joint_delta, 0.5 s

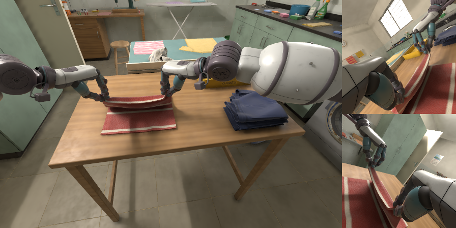R joints 117 57 -83 117 60 -37 29, 767 -86 126, 28 26 -93, 68 62 38, 0, tips 21 47 154, 31 63 155, 4 59 153. L joints 102 61 -65 112 80 -39 2, 779 155 126, 26 -28 -92, -63 68 -39, 0, tips 18 -44 153, 30 -61 155, 7 -63 155. Torso joints 289. Base. Head -10 42. Camera 258 -14 465, 73 -13 -67, -17 -99 0

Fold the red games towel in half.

R435534506559364540591500t505539482i497474487m503490494 L442543495554450579527500t507461483i498525487m500514492 B500500500 E500500
